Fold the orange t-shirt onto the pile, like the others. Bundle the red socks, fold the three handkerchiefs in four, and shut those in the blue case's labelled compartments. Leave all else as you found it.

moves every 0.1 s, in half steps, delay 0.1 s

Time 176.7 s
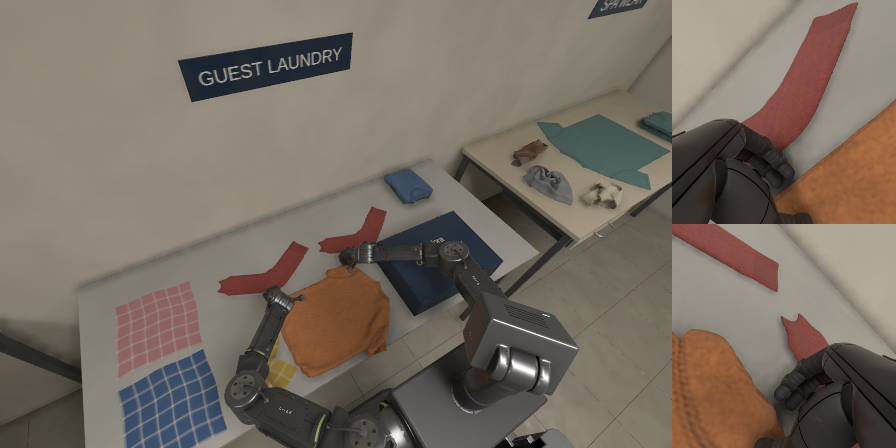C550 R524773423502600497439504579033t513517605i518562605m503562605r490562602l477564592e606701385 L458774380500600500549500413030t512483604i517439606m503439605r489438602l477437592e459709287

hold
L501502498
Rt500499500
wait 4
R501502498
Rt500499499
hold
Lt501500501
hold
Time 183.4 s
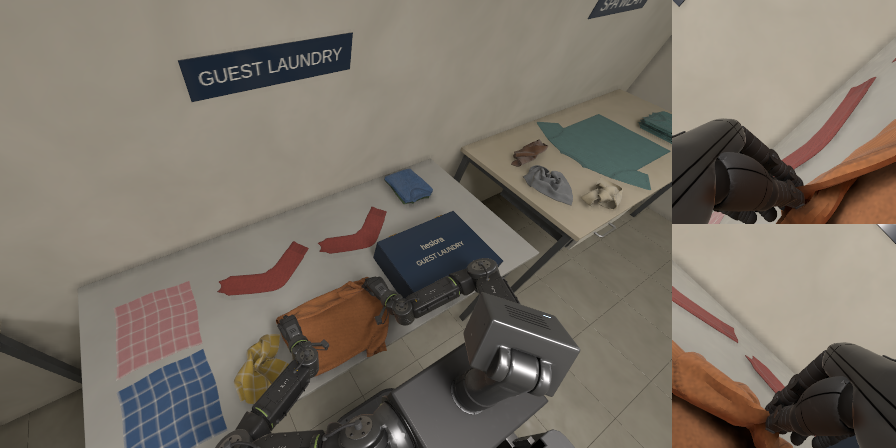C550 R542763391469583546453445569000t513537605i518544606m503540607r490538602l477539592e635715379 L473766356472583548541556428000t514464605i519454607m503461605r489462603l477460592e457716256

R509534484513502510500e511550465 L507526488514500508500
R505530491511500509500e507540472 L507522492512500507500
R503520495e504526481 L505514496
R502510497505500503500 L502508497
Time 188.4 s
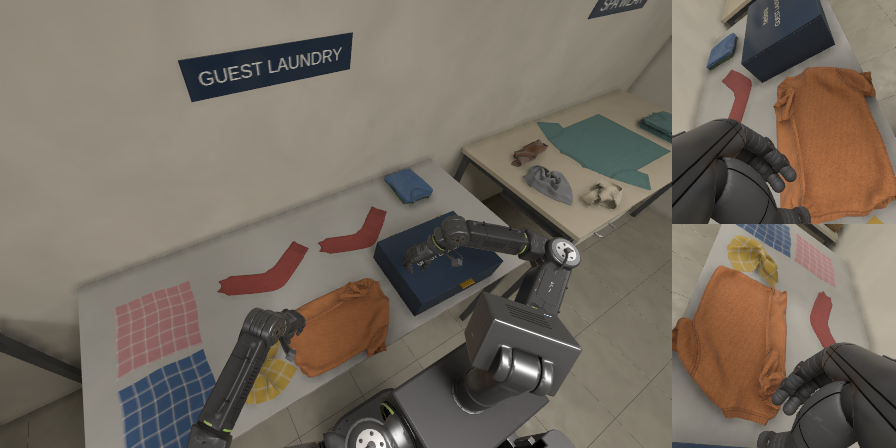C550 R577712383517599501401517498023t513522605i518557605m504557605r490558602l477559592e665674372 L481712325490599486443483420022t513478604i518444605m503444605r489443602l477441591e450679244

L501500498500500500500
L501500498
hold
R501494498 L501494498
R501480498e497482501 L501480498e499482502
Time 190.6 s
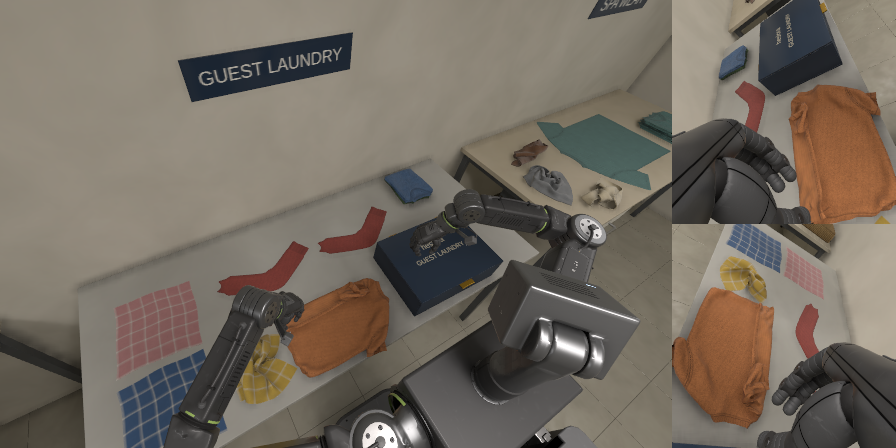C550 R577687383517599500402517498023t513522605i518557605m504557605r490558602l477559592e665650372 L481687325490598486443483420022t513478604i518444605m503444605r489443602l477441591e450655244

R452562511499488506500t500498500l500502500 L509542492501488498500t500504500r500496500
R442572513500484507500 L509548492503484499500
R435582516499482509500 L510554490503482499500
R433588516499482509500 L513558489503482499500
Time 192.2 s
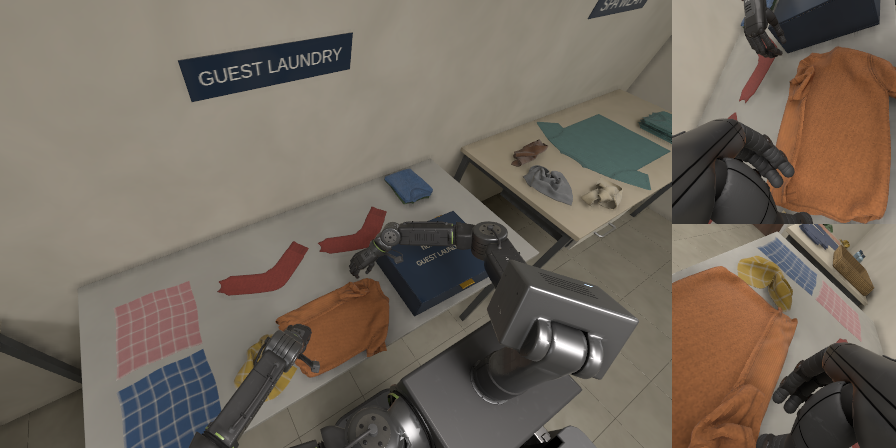C550 R536745396501600499409500459027t513520605i518559605m504559605r490560602l477561592e622677386 L488723321496599487473486405031t513482604i518439605m503439605r489438602l477437591e452662237

R475578511502482501500 L501514498500500500500
R479572509502486501500 L503510499
R486562504502490501500 L503508499
R492552502 L503504499
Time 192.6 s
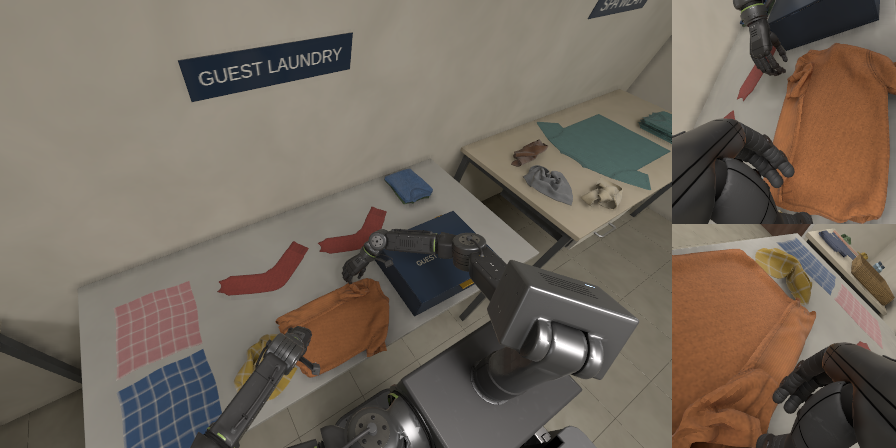C550 R530759398501600499414500449027t513520605i518559605m504559605r490560602l477561592e610687382 L488726320496599487473486405031t513482604i518439605m503439605r489438602l477437591e452663238

R500544500
R502536501
R503532499
R501524498
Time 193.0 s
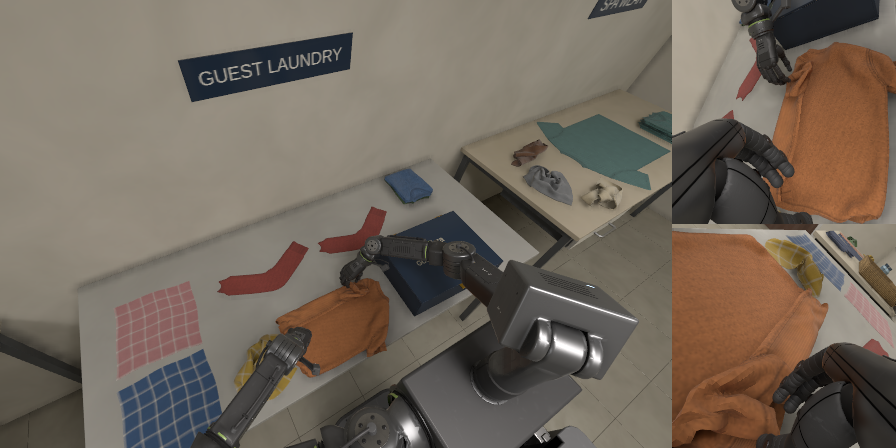C550 R529769399501600499415500448027t513520605i518559605m504559605r490560602l477561592e604693378 L488727320496599487473486405031t513482604i518439605m503439605r489438602l477437591e452663238

R501516498
hold
hold
hold
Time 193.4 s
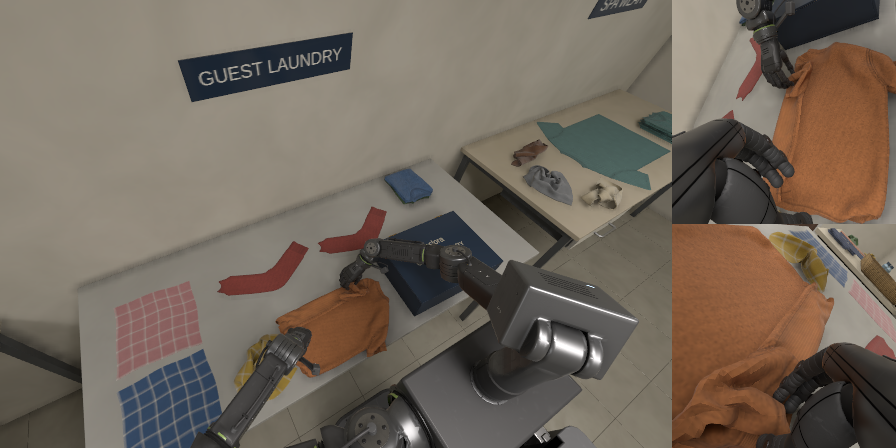C550 R529772398501600500415500448027t513520605i518559605m504559605r490560602l477561592e603694377 L488727320496599487473486405031t513482604i518439605m503439605r489438602l477437591e452663238

hold
hold
hold
R503496499
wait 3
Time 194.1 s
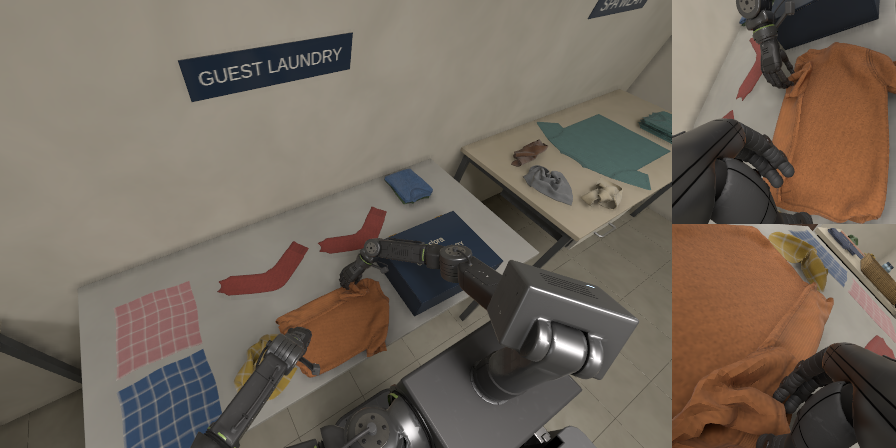C550 R529771399500600500415500448027t513520605i518559605m504559605r490560602l477561592e603694377 L488727320496599487473486405031t513482604i518439605m503439605r489438602l477437591e452663238

Rt500504500i500497500m500498500r500497500l500497500
Rt500506500i500495500m500495500r500495500l500495500
Rt500506500r500495500
Rt500505500i500495500m500495500r500495500l500495500
Rt500505500i500495500m500495500r500495500l500495500
Rt500505500i500495500m500495500r500495500l500494500
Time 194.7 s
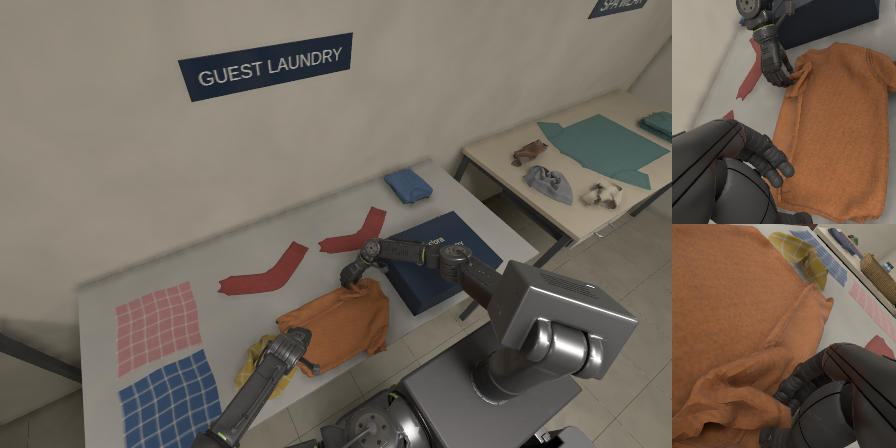C550 R529771399500600500415500448016t513526605i518554605m504554605r490554602l477556592e603694377 L488727320496599487473486405031t513482604i518439605m503439605r489438602l477437591e452663238

Rt500505500i500495500m500495500r500494500l500494500
Rt500505500i500495500m500495500r500494500l500494500
Rt500505500i500495500m500495500r500494500l500494500
Rt500506500i500494500m500495500r500494500l500494500
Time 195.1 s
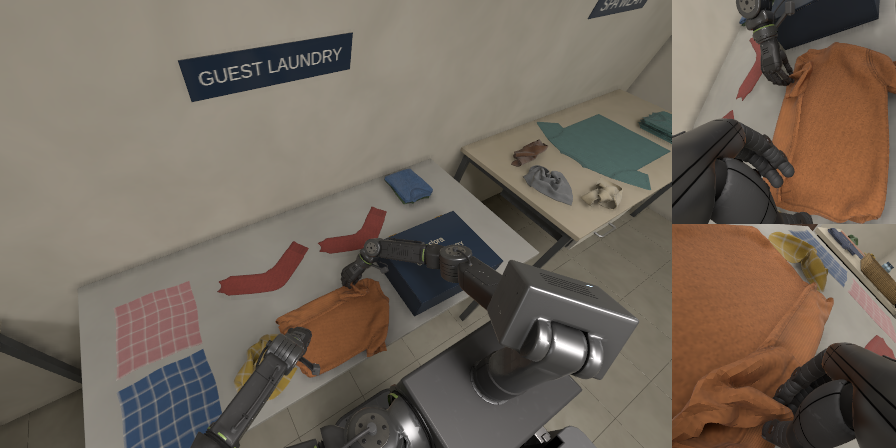C550 R529771399500600500415500448003t513532605i518548606m504548605r490547603l476548592e603694377 L488727320496599487473486405031t513482604i518439605m503439605r489438602l477437591e452663238

Rt500506500i500494500m500495500r500494500l500494500
Rt500507500i500493499m500495500r500494500l501494500
Rt500508499i500492498m500494500
Rt501513496i499492497m500497498
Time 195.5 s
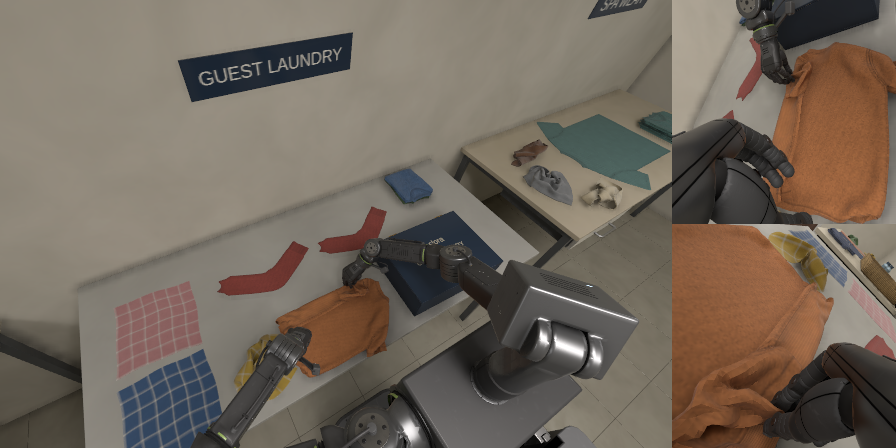C550 R529771399500600500415500448000t513533606i518544606m503543606r490540603l476541592e603694377 L488727320496599487473486405031t513482604i518439605m503439605r489438602l477437591e452663238

Rt503533486i497481492m501491495
Rt507548470i495474485m501486491
Rt509551464i495471482m501485491
hold
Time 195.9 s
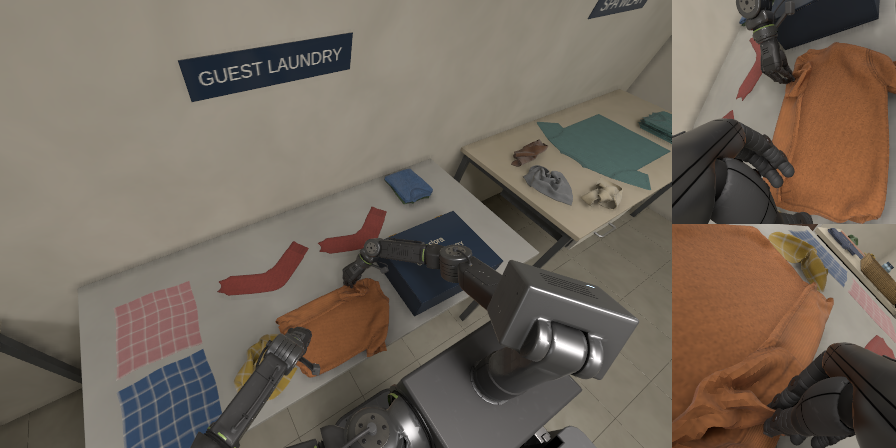C550 R529771399500600500415500448000t513535606i519543606m504541606r490538603l477539592e603694377 L488727320496599487473486405031t513482604i518439605m503439605r489438602l477437591e452663238

hold
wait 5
R506488497505502503500e516488512
R508478493510504506500
R516468488516504509500
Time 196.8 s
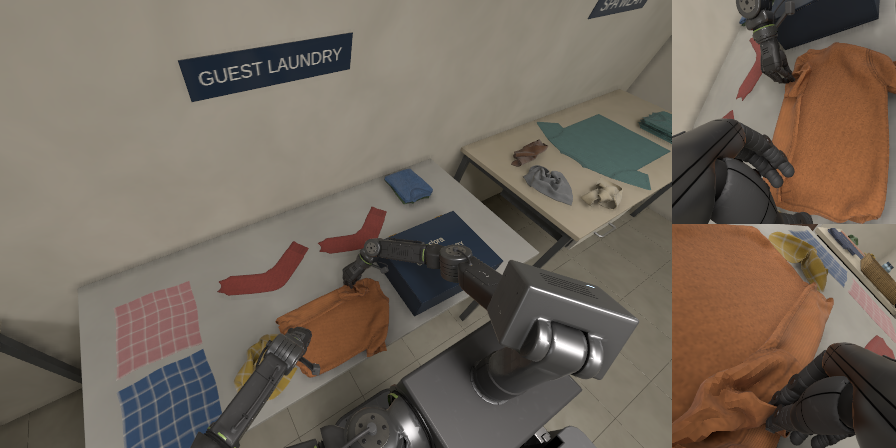C550 R529770399500600502414501448000t513537605i519544606m503541605r490538603l477539592e606692379 L488727320496599487473486405031t513482604i518439605m503439605r489438602l477437591e452663238

R519466483520506514500i494470482
R525468477525506517500
R528470472529506517500
R532476468531504518500
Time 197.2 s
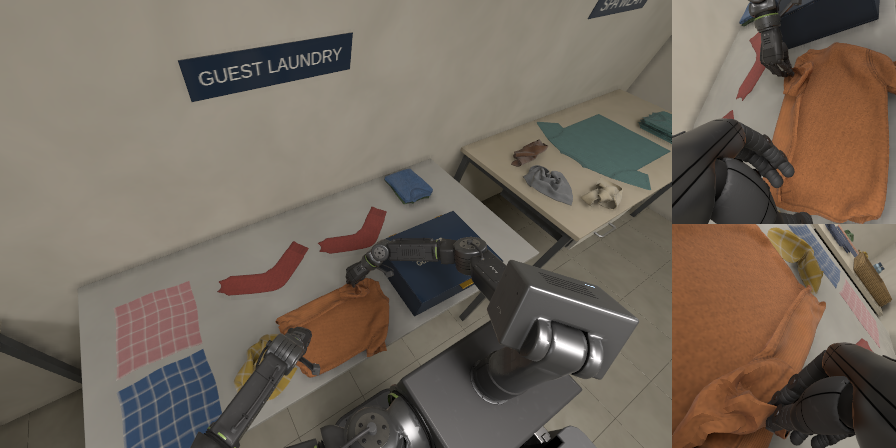C550 R532765397494599513413501451000t513538605i519544606m503540605r490538603l477539592e616689382 L488727320496599487473486405031t513482604i518439605m503439605r489438602l477437591e452663238

R534480464531504518500t508546466
R535488460531502518500
R534494457530502520500
R532504456533504519500
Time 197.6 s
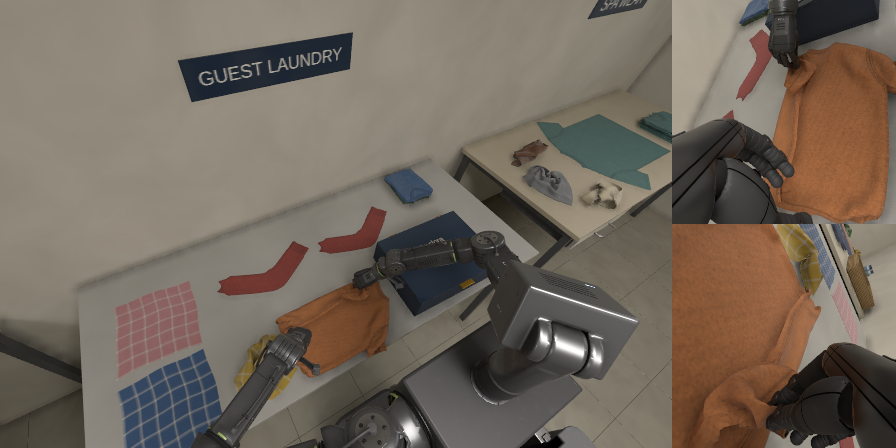C550 R537762392484593532411501454000t513538605i519544606m503540605r490538603l477539592e628684383 L488727320496599487473486405031t513482604i518439605m503439605r489438602l477437591e452663238

R534510462533504519500
R534518464534506517500
R532524468534506517500
R529530470532506516500
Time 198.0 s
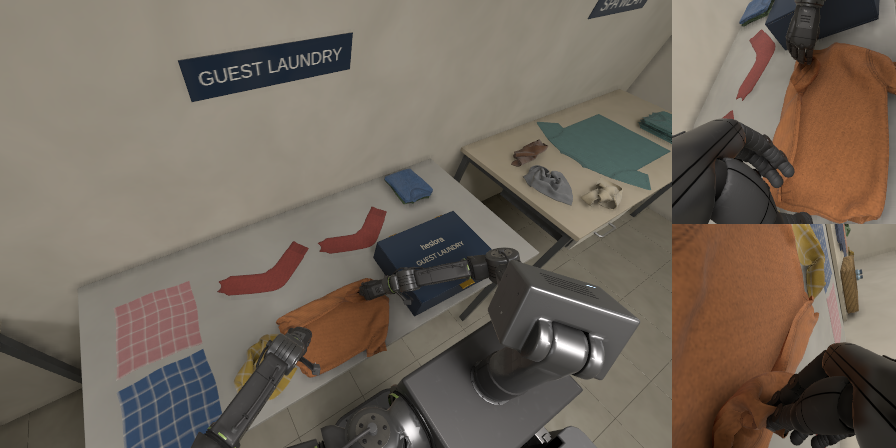C550 R543763384474582552410500456000t513538605i519544606m503540605r490538603l477539592e643698371 L488727320496599487473486405031t513482604i518439605m503439605r489438602l477437591e452663238

R527532474531506514500 L501500498
R523530476523504511500
R520528482518504508500
R513520489511502504500
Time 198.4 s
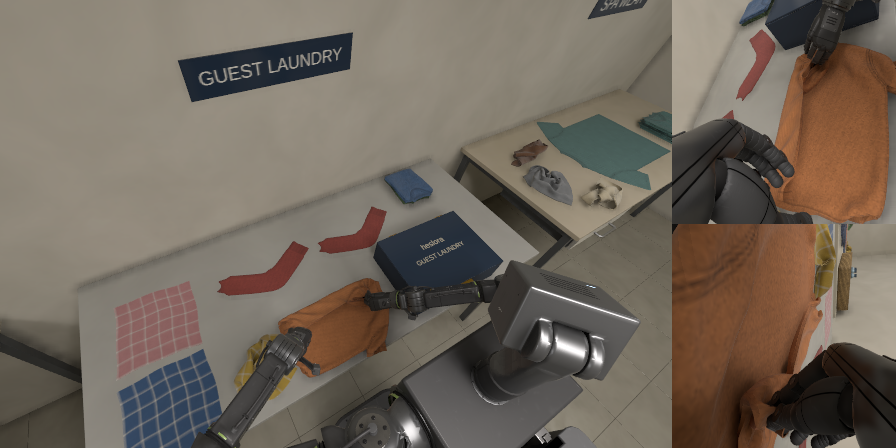C550 R546768380470570565409500458000t513538605i519544606m503540605r490538603l477539592e649708358 L488727320496599487473486405031t513482604i518439605m503439605r489438602l477437591e452663238

hold
hold
R503500499
hold
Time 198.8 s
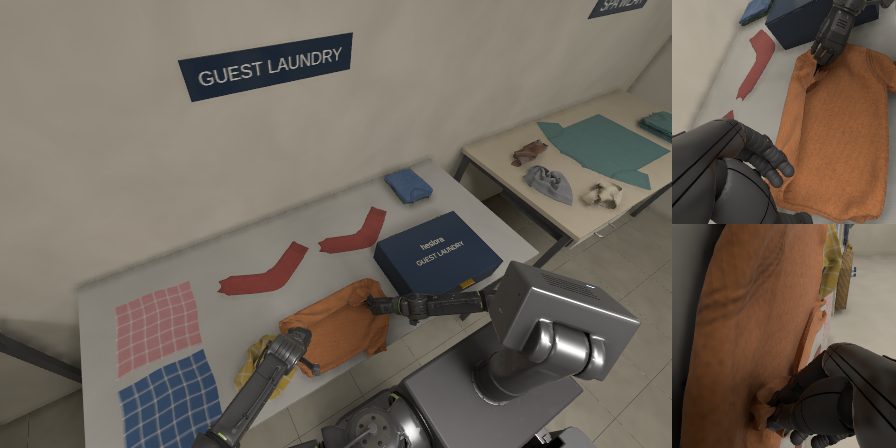C550 R547770379469567567409500459000t513539605i520544606m503540605r490538603l477539592e650710356 L488727320496599487473486405031t513482604i518439605m503439605r489438602l477437591e452663238

hold
Rt508543469i494472483m501488492r499501500l499502500
Rt504526485i497485492m500498496r499508500l499505501
Rt501500497i499504499m500512500r499513500l497518501
Rt500481500i499515500m500517501r500519500l500519500
Rt501478500i499514499m501516500r500514500
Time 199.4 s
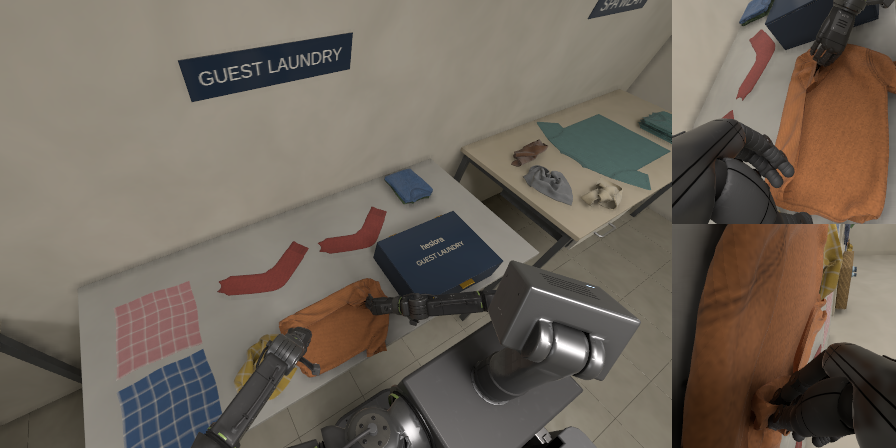C550 R548770379470567568409500459000t512539604i518549606m503546605r489547602l475549593e650710356 L488727320496599487473486405031t513482604i518439605m503439605r489438602l477437591e452663238

Rt501477500i499512498m501512500r501509500
Rt500491500i499503499m500504500l501503499
Rt500499500
Ri500498501m500498500
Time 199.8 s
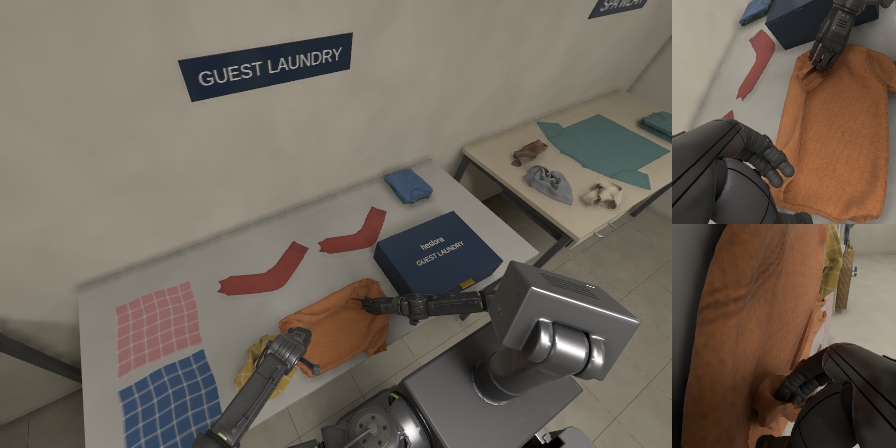C550 R548770379470567568409500459030t513518604i517560605m503560605r490559603l477560592e650710356 L488727320496599487473486405031t513482604i518439605m503439605r489438602l477437591e452663238

hold
R502498497
R505496491
R508492486
R510488483
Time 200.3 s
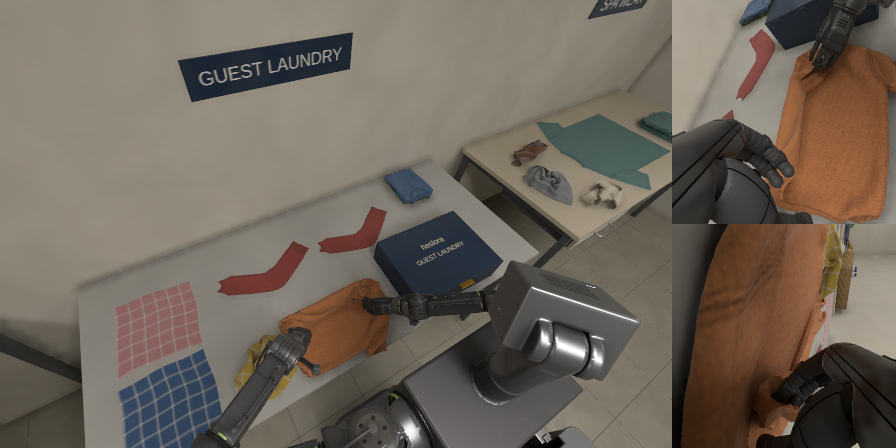C550 R548769379470567568409500459027t513519604i517559606m504559605r490559603l477561592e650710356 L488727320496599487473486405031t513482604i518439605m503439605r489438602l477437591e452663238

R514482480
R516474477
R518468473
R517462471
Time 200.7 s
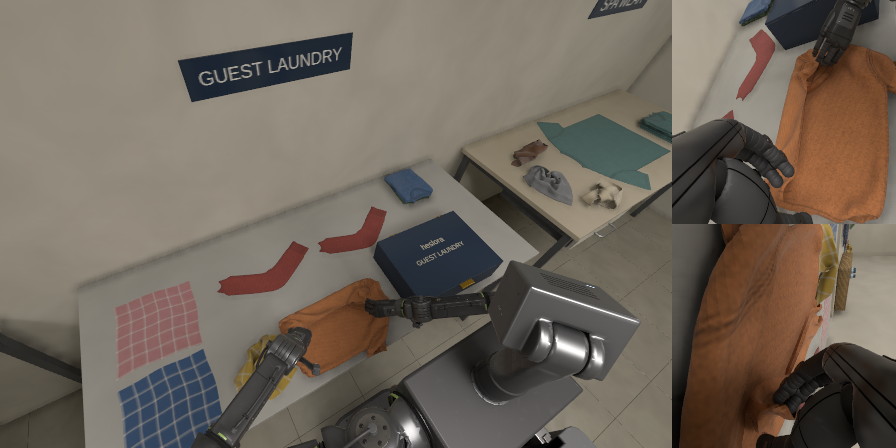C550 R550766375470567568409500459027t513519604i517559606m504559605r490559603l477561592e654708354 L488727320496599487473486405031t513482604i518439605m503439605r489438602l477437591e452663238

R519460467498500499500
R522460466490502494500
R526460464479504488500e513464529
R528460463472506484500e509458536
